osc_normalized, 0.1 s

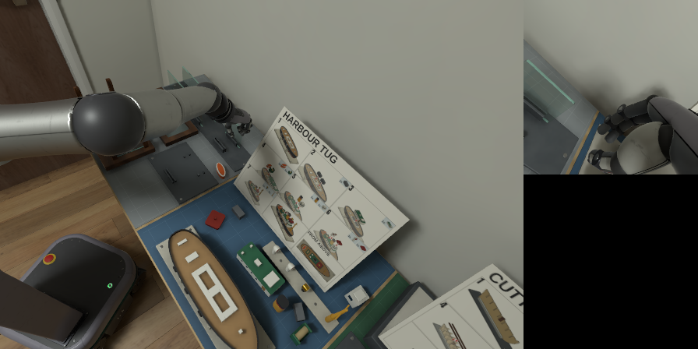R 487 -494 954, 3 -2 -100, 78 -63 4, 17, tips 12 24 105, 20 54 105, 5 55 105, -8 34 55. Base. Camera -83 -680 1565, 60 9 -80, 33 -93 15

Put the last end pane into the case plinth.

[0.000, 0.000, 0.000, 0.000, 0.000, 0.000, 0.57, 0.000, 0.000, 0.000, 0.000, 0.000, 0.000, 0.000, 0.000, 0.000, 0.000, 0.000, 0.000, -0.018, 0.002, 0.049]
